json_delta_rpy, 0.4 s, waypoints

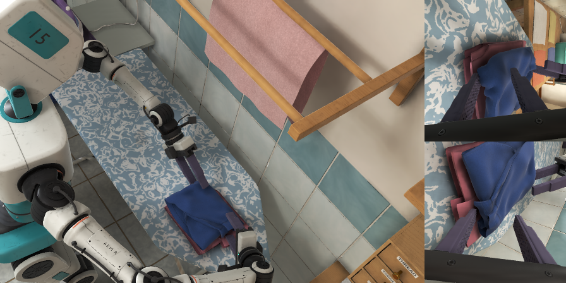R 508 -416 82, 25 77 -58, 19 55 81, 68. L 504 -233 69, 17 -76 -62, 14 -61 78, 56. Base. Camera -20 -817 1361, 41 44 -80, 84 -52 14

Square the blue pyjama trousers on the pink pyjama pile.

{"right": {"position": {"x": 2.8, "y": 6.3, "z": 0.7}, "rotation": {"roll": 0.1, "pitch": -0.1, "yaw": -0.1}}, "left": {"position": {"x": -0.8, "y": -0.8, "z": -4.8}, "rotation": {"roll": -0.2, "pitch": 0.1, "yaw": -0.1}, "grip": 0.19}, "base": {"forward": -0.2, "left": -0.1, "turn_left": 0.0}}
